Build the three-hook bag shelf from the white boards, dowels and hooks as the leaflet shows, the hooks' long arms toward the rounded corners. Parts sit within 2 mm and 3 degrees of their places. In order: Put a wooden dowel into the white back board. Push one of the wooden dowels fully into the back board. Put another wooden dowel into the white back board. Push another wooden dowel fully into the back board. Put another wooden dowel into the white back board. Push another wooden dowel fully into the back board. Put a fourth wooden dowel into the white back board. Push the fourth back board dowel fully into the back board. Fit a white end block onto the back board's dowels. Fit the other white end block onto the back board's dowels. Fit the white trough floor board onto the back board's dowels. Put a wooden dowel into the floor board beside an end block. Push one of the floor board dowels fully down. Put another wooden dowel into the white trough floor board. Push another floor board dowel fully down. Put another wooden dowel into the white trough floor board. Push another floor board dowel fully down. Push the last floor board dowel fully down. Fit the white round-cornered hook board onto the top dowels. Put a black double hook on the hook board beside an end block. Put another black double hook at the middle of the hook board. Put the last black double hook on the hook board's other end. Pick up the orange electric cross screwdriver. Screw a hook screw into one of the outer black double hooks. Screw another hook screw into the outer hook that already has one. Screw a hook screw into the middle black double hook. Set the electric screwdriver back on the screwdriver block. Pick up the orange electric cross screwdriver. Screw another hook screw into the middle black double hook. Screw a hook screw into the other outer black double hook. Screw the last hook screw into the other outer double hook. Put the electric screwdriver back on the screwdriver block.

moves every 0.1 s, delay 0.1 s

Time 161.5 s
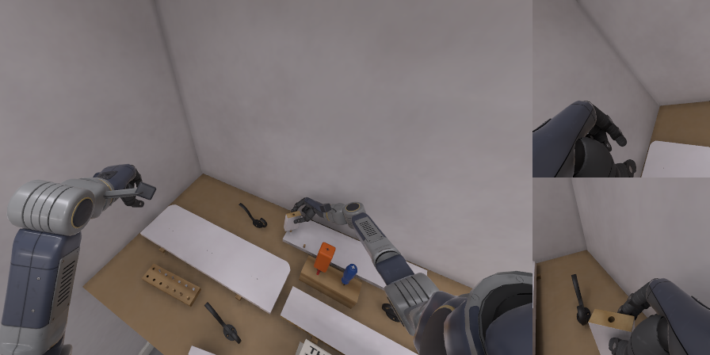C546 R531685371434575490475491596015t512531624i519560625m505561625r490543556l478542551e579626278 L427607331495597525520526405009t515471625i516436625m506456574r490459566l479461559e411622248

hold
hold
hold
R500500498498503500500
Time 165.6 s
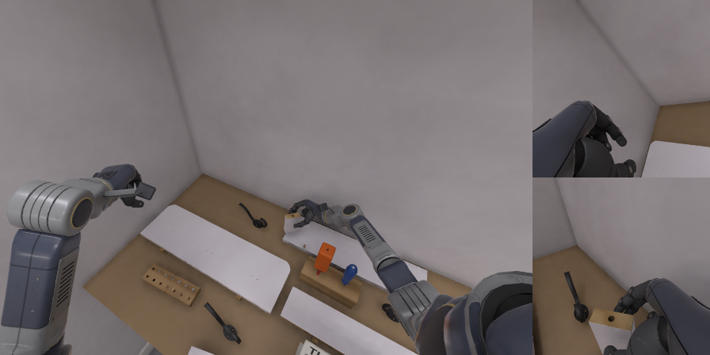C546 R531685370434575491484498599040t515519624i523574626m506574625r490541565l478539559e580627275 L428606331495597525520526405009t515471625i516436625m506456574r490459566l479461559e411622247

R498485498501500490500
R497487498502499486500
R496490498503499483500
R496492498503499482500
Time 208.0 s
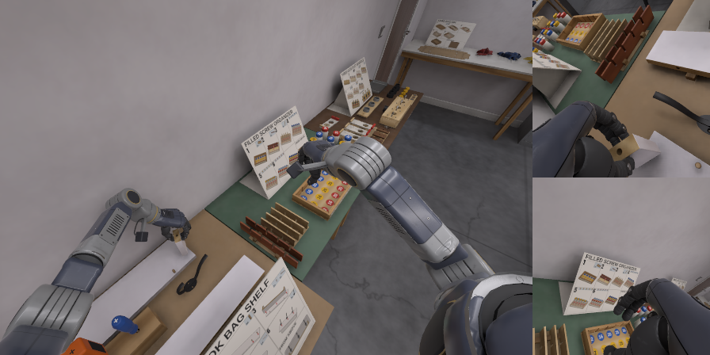C546 R531607353495597525480475595040t515520625i524574625m507574625r490540566l478539560e596610286 L424682347486599493411485456016t515467624i524436625m506436625r491460561l479460555e413612267

Lr499500497l500500498
hold
L500499499500499500500r500499498l500499498
L500499499500498500500
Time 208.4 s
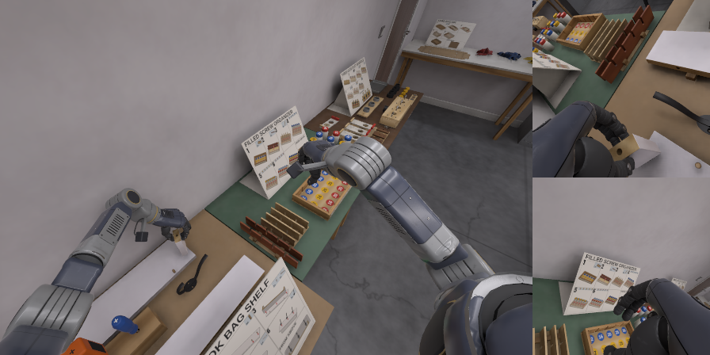C546 R531607353495597525480475595040t515520625i524574625m507574625r490540566l478539560e596610286 L424682347486599493411485456016t515467624i523436625m506436625r490460558l479459553e413612267

L500499499500493500500
L500499499500487500500r499499499l500500499
L499499499500484500500
L499499499500482500500e496506488
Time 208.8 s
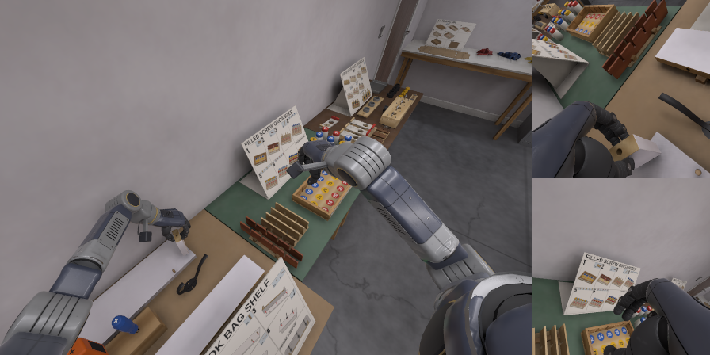C546 R531607353495597525480475595040t515520625i524574625m507574625r490540566l478539560e596610286 L424682347488599491418485445016t515467624i523436625m506436625r490458557l478458552e413613265

L500499499500481501500t503473489r500499499
L500499499500482501500
L500499499500485500500
L500499498500488500500
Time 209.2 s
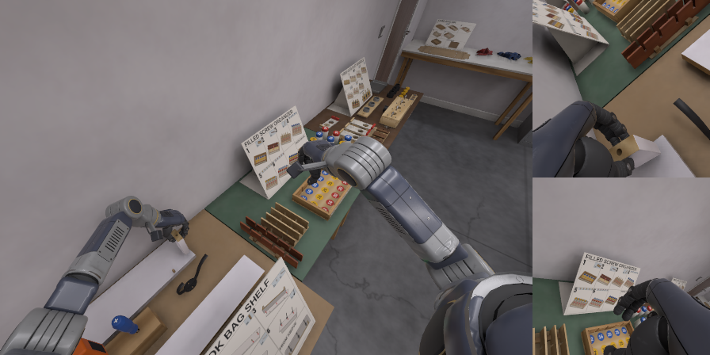C546 R531607353495597525480475595040t515520625i524574625m507574625r490540566l478539560e596610286 L424682347490599488436484425016t514467624i523436625m506436625r490458556l478459551e412617259

hold
L499498498500498500500
hold
hold
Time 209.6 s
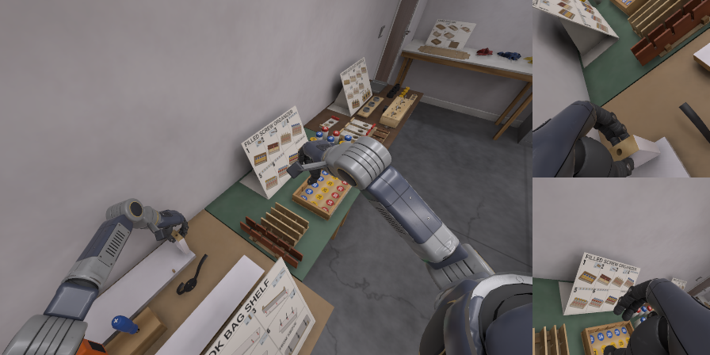C546 R531607353495597525480475595040t515520625i524574625m507574625r490540566l478539560e596610286 L424682347491599487442485420016t514467624i523436625m506436625r490457556l478459551e412618257

Lt503480493i499510497m500511496
Lt501493498i500504499m500504499
L500499499t500501500i500499500m500499500
Lt500502500i500498500m499498500
Lt500503500i499497500m500497500
L500499498t500504500i500496500m500496500
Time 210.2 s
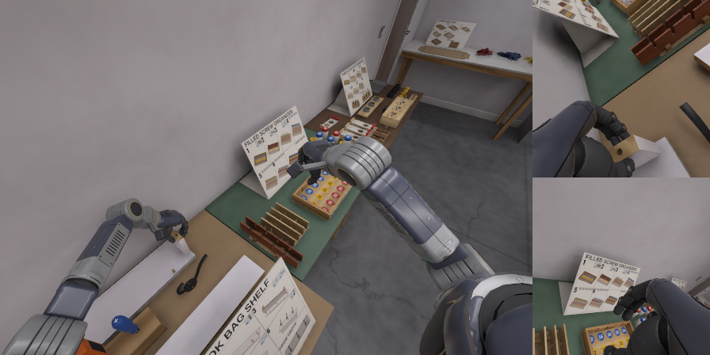C546 R531607353495597525480475595040t515520625i524574625m507574625r490540566l478539560e596610286 L424682347491599487442485420020t514469624i524435625m506434626r490457556l478459551e412618257

Lt500511500i500490500m500491500r500500503l500501501
Lt501510500i500493500m500493500r500501504l501502505
Li500496500m500496500r500502507l500501504
Lr500501504l500501503
